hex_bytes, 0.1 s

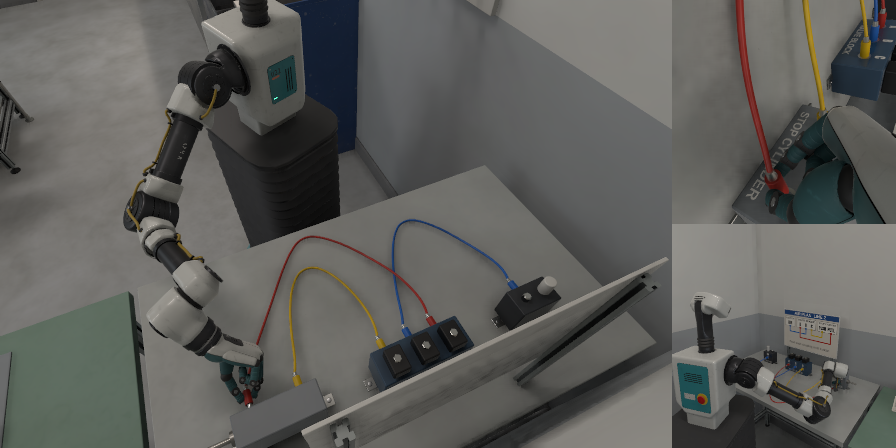R -198 789 182, 10 69 -72, 91 23 35, 4, tips 14 33 124, 16 59 126, 7 45 64, -10 43 57, -22 42 51. Base. Camera 1700, -2 80 61, 100 3 0

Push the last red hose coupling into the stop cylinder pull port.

7F17FF80C7FC82C7F2FFF800800800800800800800800800800800800800800800800800800
